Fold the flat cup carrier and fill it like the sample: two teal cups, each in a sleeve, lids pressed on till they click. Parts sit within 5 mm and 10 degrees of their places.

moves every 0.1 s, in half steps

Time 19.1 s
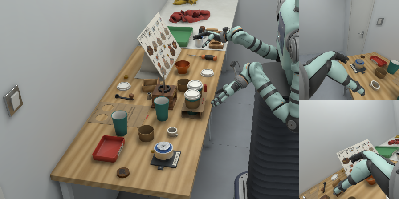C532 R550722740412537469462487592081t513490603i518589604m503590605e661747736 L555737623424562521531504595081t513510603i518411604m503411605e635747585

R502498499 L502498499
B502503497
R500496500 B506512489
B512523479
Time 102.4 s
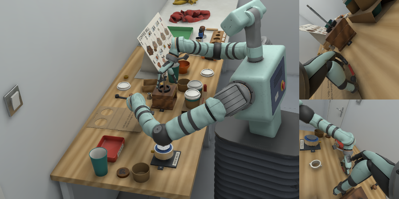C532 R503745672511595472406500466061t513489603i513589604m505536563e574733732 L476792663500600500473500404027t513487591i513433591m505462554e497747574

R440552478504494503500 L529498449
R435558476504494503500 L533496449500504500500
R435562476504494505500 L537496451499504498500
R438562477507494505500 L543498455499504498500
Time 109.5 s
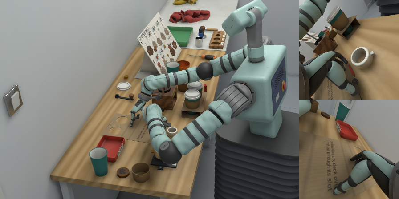C532 R467790659510598482412501452061t512489603i512589604m505536563e553741693 L496792639500600500468501405035t513493593i513428594m505464563e502747547

Li499499501
hold
Ri500502499
hold
Li499499501
hold
Lt500500501
Li499498501
Li500498502
hold
Ri500501500
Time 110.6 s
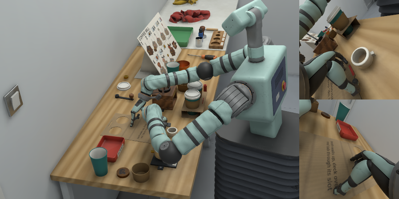C532 R467790659510598483412501452061t513489602i513589604m505536563e553741693 L495792639500600501468501405035t514493593i513429594m505464563e502747547

L498508501498500501500
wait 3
Ri500499500 Li499497501
hold
hold
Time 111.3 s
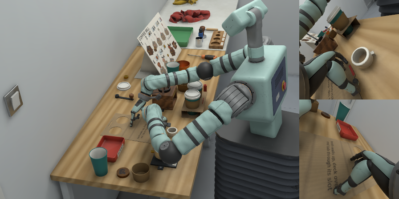C532 R467790659511598483412501452061t513490602i513590603m505536563e553741693 L495792639500600501468501405035t514493594i513429594m505464563e502747547

hold
Ri500498501
hold
hold
Ri500497501 Li498496500
Lt500501500
hold
Ri500497501 Lt501501500i499497501
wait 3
Ri500496501 Li500497502
hold
Ri500495501 Li500498502
Ri500494502 Lt501500501
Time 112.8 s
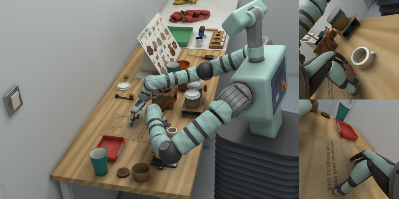C532 R467790659510598483412501452061t513489602i513589603m505536563e553741693 L495792639500600501468501405035t515494593i513428594m505464563e502747547

Ri500492502
Ri500491502
Ri500490503 Lt502501501
Ri500489503
Ri500487503
Ri500487503
Ri500486503 Li500498501
hold
Rt498505501
Lt501501500
hold
Li499498500
hold
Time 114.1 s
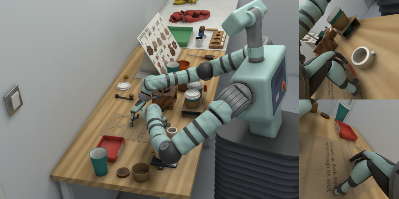C532 R467790659509598482412500453059t513489602i513586605m505536563e553742694 L495792639500600501468500405036t515494593i513427594m505464563e502747547

hold
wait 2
Lt500498499i500503498
Lt499494498i501506498
Lt498494498
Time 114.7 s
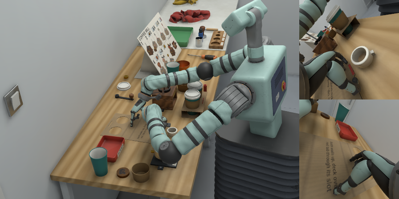C532 R467790659509598482412499453059t513489602i513586605m505536563e553742694 L495793639500600500468500405031t514491591i513431592m505464563e502747547

Li500505499
Lt499496499i500505500
Lt500494499i500502500
Li500499500
Lt500498500i500503500
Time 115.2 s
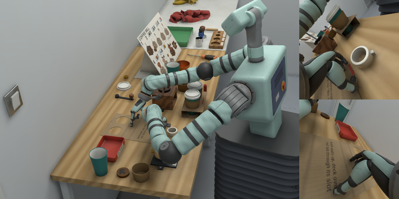C532 R467790659509598482412499453059t513489602i513585605m505536563e553742694 L495793639500600500468500405026t513487591i513432591m505464563e502748547

Lt500497500i500505500m500500498
Lm500500497
hold
Ri499488502 Lm500500498
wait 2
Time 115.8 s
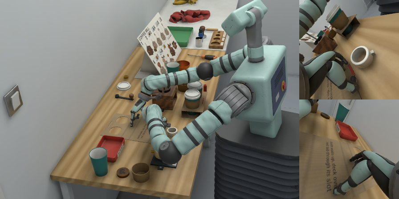C532 R467790659509598482412499453059t513489602i513585605m505536563e553742694 L495793639500600500468500405027t513487591i513433591m505464559e502748547

hold
hold
hold
hold
hold
hold
hold
hold
hold
hold
hold
hold
hold
hold
hold
Ri500489502
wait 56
Lm500500499
hold
hold
hold
hold
hold
hold
hold
Rt497505500
hold
hold
Rt498506501
Ri500489502
hold
hold
hold
hold
hold
hold
hold
Rt499504501
hold
hold
hold
Rt499504500
hold
hold
hold
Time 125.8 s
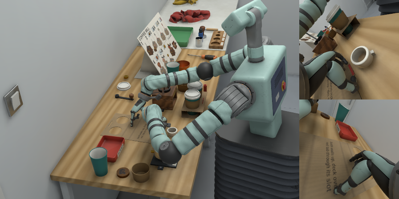C532 R467790659509598482412499452058t513490602i513584605m505536563e553742694 L495793639500600500468500405027t513487591i513433591m505464558e502748547

hold
hold
hold
Rt500504501
hold
hold
hold
hold
hold
Ri499489502
hold
hold
hold
hold
hold
hold
hold
hold
hold
hold
hold
Rt501504501
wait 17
L500502500502500499500
Ri500490502 L500502500504500498500
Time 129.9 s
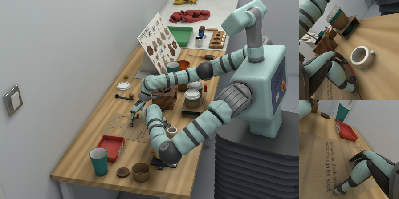C532 R467790659509598482412499452057t513491603i513584605m505536563e553741694 L495793639500600501468501405027t513487591i513433591m505464558e502748547

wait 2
Lt501495499i501506499
hold
Lt501494499i501508498m500499498
hold
Rt501503500 Lt500492499i501509498
hold
Lt500491498i501510497m500500499
hold
Lt501490498i502512497m500500498
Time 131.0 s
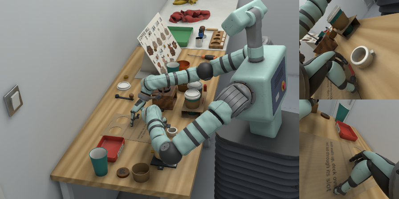C532 R467790659509598482412499452058t513490602i513584605m505536563e553742694 L495793639500600502468502405027t513487590i513432591m505463555e503748546

hold
Lt501489498i502513497m500500498
hold
hold
hold
hold
hold
hold
hold
Ri499490502
hold
hold
hold
hold
hold
Rt502504501
Ri499491501
hold
hold
hold
hold
Ri499490502
Ri499489502
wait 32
Rt502504500
hold
Lt501488498i502513496m500499499
Ri500489502
hold
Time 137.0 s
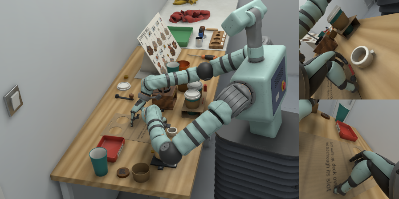C532 R467790659509598482412499452057t513491602i513584605m505536563e553742694 L495793639500600502468502405027t513487591i513433592m505462553e502748546

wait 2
Rt501504501 L501500502499500498500
L501496502496500497500
L501494502496500495500
L501492502497500493500
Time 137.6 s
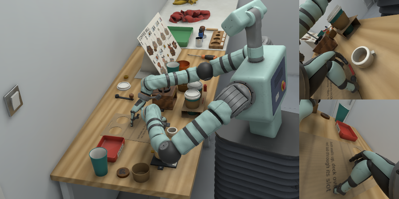C532 R467790659509598482412499452057t514491602i513584605m505536563e553742694 L495793639502600500468500405027t514487591i514433592m505462552e502747547

L501490502496500491500
Ri499490502 L499488503496500491500
L499486503497500488500
L496484502496500487500
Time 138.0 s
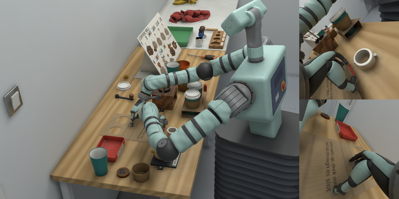C532 R467790659509598482412499452057t514491602i513584605m505536563e553742694 L495791639510599496468500405027t513487592i514433592m505462552e500745549

L493478503495500485500
L489474505496500487500
L482472509
L477472509
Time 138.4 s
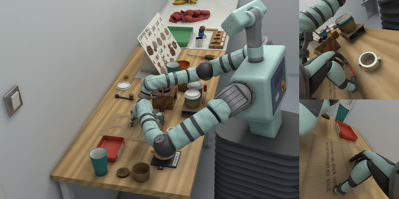C532 R467790659509598482412499452057t514491602i513584605m505536563e553742694 L493786640519598494468500405027t514487592i514434592m505462552e497742552

L474474510
L470480512500500504500
L468486511503500510500
Ri499491501 L468492511504500513500
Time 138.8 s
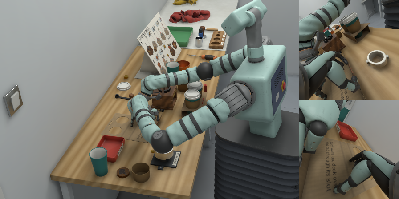C532 R467790659509598482412499452056t514491603i513584605m505536563e553742694 L487782642516599495468500405027t515487592i514435591m505462552e495740555

L468500511505500515500
L469508510503500516500
L471514509503500516500
Ri500490502 L474520510503500516500
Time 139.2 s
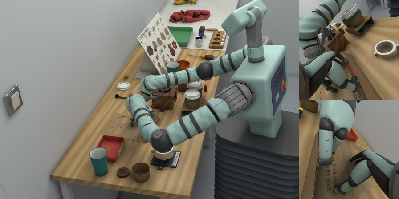C532 R467790659509598482412499452056t514491603i512584605m505536563e553741694 L480783644505600499469500405027t515487592i514435590m505462552e495741557

Ri500489502 L477528509504502518500
L481532507504502518500t499487495i501509498
Ri500490502 L488530503502500514500
L496526502503500510500
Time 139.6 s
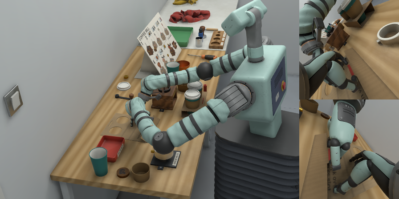C532 R467790659509598482412499452056t514491603i513584605m505536563e553742694 L474788646493600502469500405026t515487591i513434590m505462552e497744557

L501516502501502506500
L505506502
L511490499497502495500
L516478497494502487500
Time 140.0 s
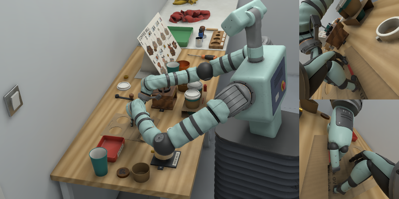C532 R466790659509598481412499452056t515491603i513583605m505536563e553742694 L474788646493600503469501405026t515486591i513434590m505462552e497744557

L524474495492502484500
L530476492492502484500
Rt500503500 L533482491494502483500
L533488491493502481500
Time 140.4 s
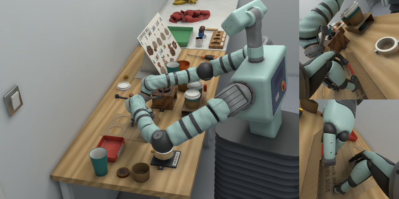C532 R467790659509598482412499452056t515491603i513583606m505536563e553742694 L479783644503600499468501405026t514486591i513434590m505462552e495741556

L528494493492500484500t499489496i502512498
L523498498495500489500t500489498i501508499
Lt501493500i501505500m500501501
Lt501495500i500504500
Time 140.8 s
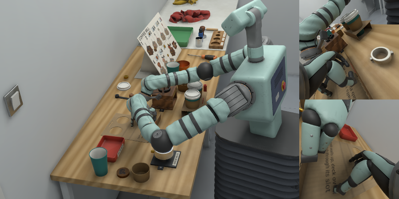C532 R467790659509598481412499452056t515491602i514583606m505536563e553742694 L485782643513599496468500405007t514474588i515446588m505462553e495740556

Ri499491501 Lt500504502i500501503m500502510
Lt500502502i500502503m500501509
Lt500500502i500502502
R501498502500500500500 Li500504501
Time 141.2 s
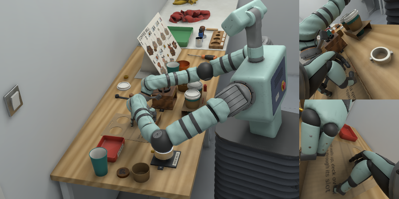C532 R467790659509598481412499452056t515491602i513583605m505536563e553742694 L485782643513599496468500405005t515474590i515449591m505464561e495740556

Lt500496500i500505500
Rt499501501i499494501 Lt500496500i500505500
Rt498498501 Li501505500
Rt498497501 Lt500497500i501505500
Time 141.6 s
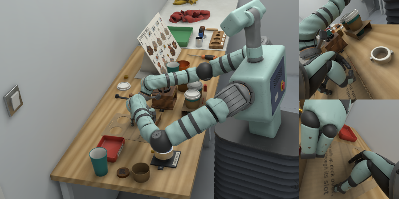C532 R466790659508598481412498452051t514493603i513577606m505536563e554742694 L484782643513599496468500405000t515470591i516454592m506464562e495740555

Ri499498500 Lt500497500
Rt499498499 Lt500496500
Rt500498499i500498500 Lt500496500
Ri500499500 Lt500495500
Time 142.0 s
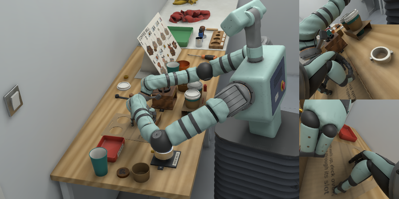C532 R466790659508598481412498452054t513490603i512578606m505536563e554742694 L484782642513599496468500405000t515467591i516457592m505463562e495740555

Rt500499500 Lt501496497i501504497
Ri500499500 Lt500498498i500503498m500500498
Ri500499500 Lm500500497
R504500500
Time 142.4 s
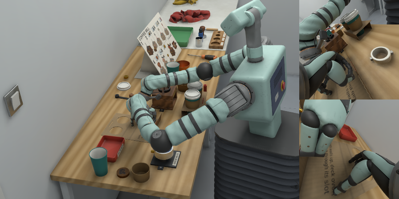C532 R466790659508598481412498452056t513489603i513578606m505536563e554742694 L484782643513599496468500405000t514466590i516457592m506463560e495740555

Lt501498499m500500497
Ri500499500
hold
hold
Lt500498499
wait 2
Ri501499500
Rt500501500 Li501502499
Lt501499499
Ri501499501 Lt500499499
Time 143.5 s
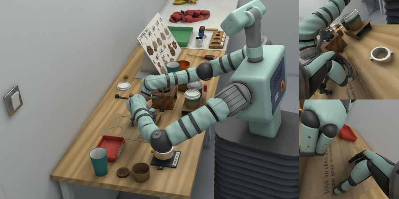C532 R466790659508598481412498452055t513490603i513578606m505536563e554742694 L484782643513599496468500405000t514467590i517457592m506463558e495740555

Ri501498501
hold
hold
hold
Ri501499500
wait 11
Ri500499500
hold
hold
hold
Rt500499500
hold
Ri501498501
hold
hold
hold
Ri501499500 Lt501498499
hold
Ri501500500
Lt500498499
hold
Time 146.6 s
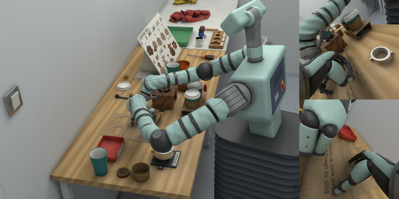C532 R466790659508598481412498452056t513489603i513578606m505536563e554742694 L484782643513599496468500405000t515467590i517458592m506463557e495740555

hold
Ri501500500
Rt500501500i500501500
hold
R504500500
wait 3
Ri501502499
hold
hold
Ri500501500
hold
hold
Ri500500501
Ri500499501
Ri500499500
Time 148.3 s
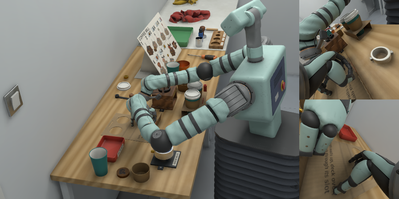C532 R466790659508598481412498452056t513490603i513579606m505536563e554742694 L484782643513599496468500405000t514467590i517458592m506463557e495740555

hold
Ri500500499
Ri500501500
hold
Ri499500500
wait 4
Rt499500499i500499500
